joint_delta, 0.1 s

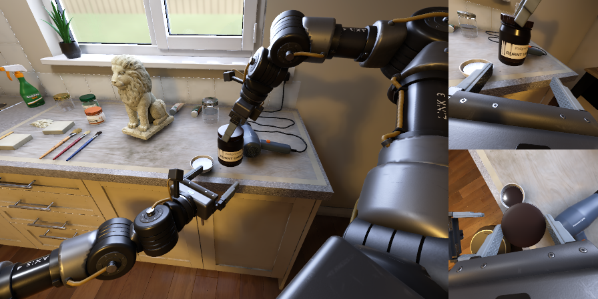R joints -33 120 46 114 -63 17 115, 513 -400 165, 37 20 -91, 47 -88 0, 79. L joints 73 -2 -99 102 7 -34 -106, 441 -285 87, 31 -94 -14, -95 -32 0, 110. Torso joints 676. Camera 118 -56 477, 63 -50 -59, -62 -78 0

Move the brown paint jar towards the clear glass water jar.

R454565499397538526471490 L500500500500500500500500
